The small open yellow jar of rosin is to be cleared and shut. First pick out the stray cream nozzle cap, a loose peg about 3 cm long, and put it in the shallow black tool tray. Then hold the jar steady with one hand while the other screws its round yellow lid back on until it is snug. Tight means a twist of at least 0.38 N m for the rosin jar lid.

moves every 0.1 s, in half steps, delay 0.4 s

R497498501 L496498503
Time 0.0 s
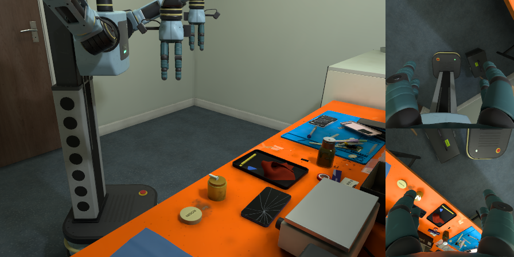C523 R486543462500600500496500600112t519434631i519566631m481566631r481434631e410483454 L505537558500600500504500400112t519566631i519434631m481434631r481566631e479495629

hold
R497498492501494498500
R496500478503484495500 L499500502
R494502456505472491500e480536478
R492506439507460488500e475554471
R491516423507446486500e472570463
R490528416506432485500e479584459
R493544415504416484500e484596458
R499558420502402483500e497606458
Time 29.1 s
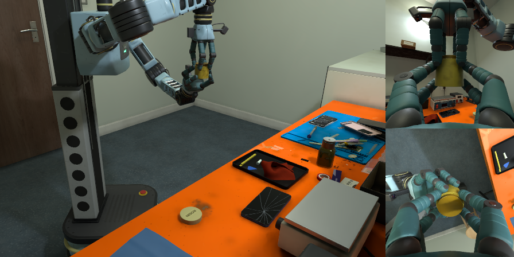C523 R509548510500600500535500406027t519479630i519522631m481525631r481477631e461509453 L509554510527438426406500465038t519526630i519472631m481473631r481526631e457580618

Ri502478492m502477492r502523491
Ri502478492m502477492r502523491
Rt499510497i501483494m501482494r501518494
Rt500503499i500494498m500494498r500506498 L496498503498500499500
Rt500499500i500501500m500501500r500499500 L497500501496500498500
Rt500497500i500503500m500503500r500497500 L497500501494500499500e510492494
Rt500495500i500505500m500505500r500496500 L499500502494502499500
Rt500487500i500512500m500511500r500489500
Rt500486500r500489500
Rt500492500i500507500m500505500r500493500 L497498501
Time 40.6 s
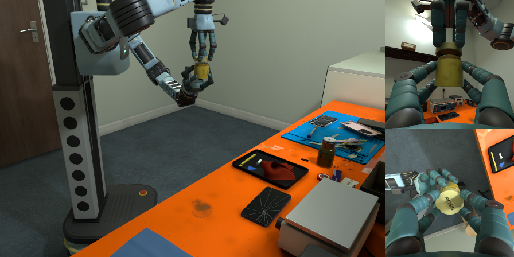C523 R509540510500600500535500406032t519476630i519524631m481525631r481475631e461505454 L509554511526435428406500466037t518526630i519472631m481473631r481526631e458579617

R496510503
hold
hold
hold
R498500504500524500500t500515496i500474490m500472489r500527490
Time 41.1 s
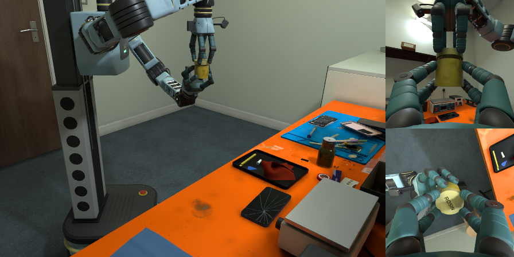C523 R509543510500600501534501406032t519476630i519524631m481525631r481475631e461506454 L509554510526435428406500466037t518526630i519472631m481473631r481526631e458579617

R498500504500552500500t500524490i500461479m500460478r500539479
R498500504500590500500t500527489i500459477m500458476r500542477
R497500501500618500500m500458476r500542476
R497500501500636500500t499526489e496490500
R497500501500644500500i500459477 L497496501
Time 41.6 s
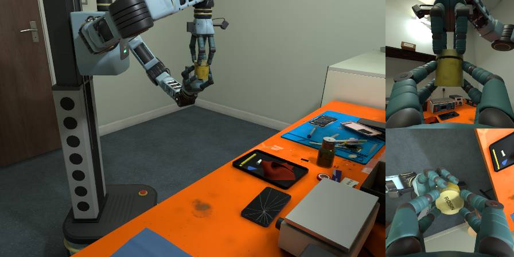C523 R509543510500600500529500404032t519476630i519524630m481524631r481475631e461507453 L509555511526436428406500466037t518526630i519472631m481473631r481526631e458579617

R498500504500648500500
R498500504500650500500
R498500504500650500500e496488503 Lt500472489i501545474m501545474r501457476
R499500502500650500500
R499500502500650500500 Li501545474m501545475r501457476
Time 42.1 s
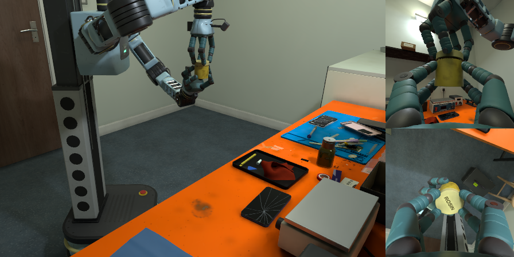C523 R509543510500600500449500414030t520477630i519523630m481524631r481476631e460506453 L509555510526436428406500466037t518526630i519472631m481473631r481526631e458579617

R499500502500650500500
R499502502499650502500e496488503
R499502502499650502500
R499500502499650502500
R497500501500644500500
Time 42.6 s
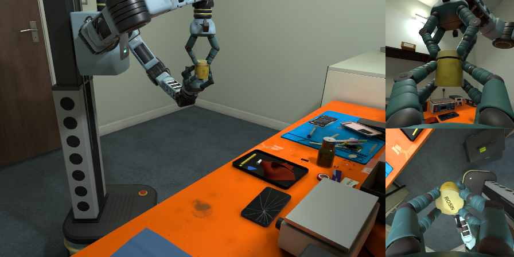C523 R509543510500600501400500499030t520477630i519524630m481524631r481476631e459504454 L509554511526435428406500466037t519526630i519472631m481473631r481526631e458579617

R497500501500624500500
R497502501500600500500e496488503
R499502502500576500500
R498500504499558502500
R499500502499536502500
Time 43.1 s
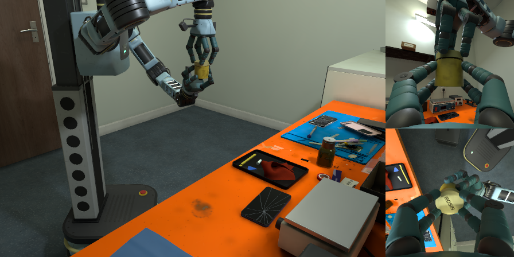C523 R509543510500600501446500584030t520477630i519524630m481524631r481476631e459502454 L509554511526435428406499466037t519526630i519472631m481473631r481526631e458579617

hold
R497500501500508500500
hold
hold
hold
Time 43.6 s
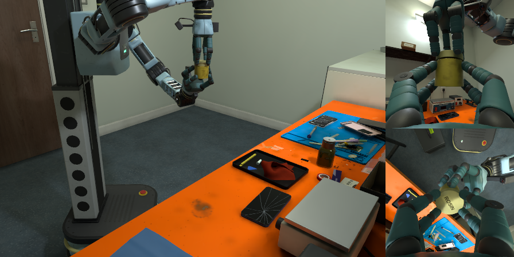C523 R509544510500600501490499599030t520477630i519524630m481524631r481476631e458500454 L509555511526436428406499466037t519526630i519472631m481473631r481526631e458579617

Rt499513495i500477491m500477491r500524491
Rt500499500i500501500m500499500r500501500
Rt500498500i500502500m500502500r500498500
Rt500496500i500503500m500503500r500496500 Li501545474m501544474r501457476
Rt500493501i500506500m500506500r500493500 Li501545474m501544474r501457476
Rt499492501i500507500m500507500r500493500 Li501545474m501544474r501457476
Rt499495501r500495500 Li501545474m501544475r501457476
Ri500503500m500503500r500498500
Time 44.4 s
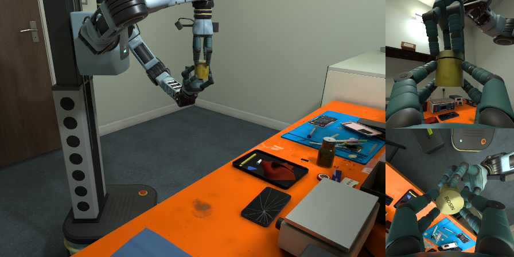C523 R509544510500600501492499600036t520475630i519527631m481527631r481473631e458500454 L509554511526436428406500466037t519526630i519472631m481473631r481526631e458579617

R498498504500486500500t499500500m500501500
R498498504500462500500
R499498502498430499500 Li501545474m501544475r501457476
R497498501499396497500 Li501545474m501544475r501457476
R497500501501372498500 Li501545474m501544475r501457476
